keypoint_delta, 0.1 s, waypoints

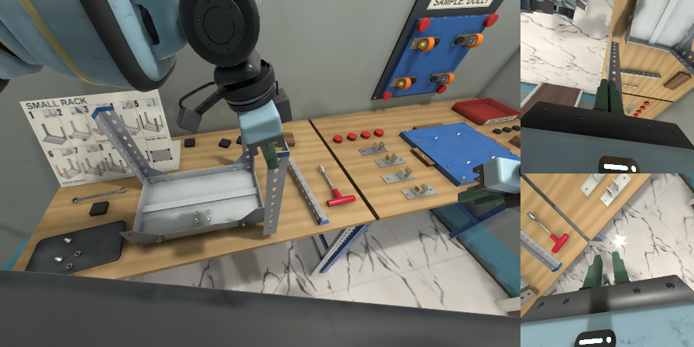R 449 339 227, 12 94 31, 94 0 -34, 19. L 21 239 242, 26 96 3, -18 2 98, 2. Base. Head 5 49. Camera 576, 0 75 66, 100 0 0

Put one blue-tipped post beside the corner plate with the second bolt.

R499499499501500502501500501 L492521526505498500504499509 B500500500 E504500
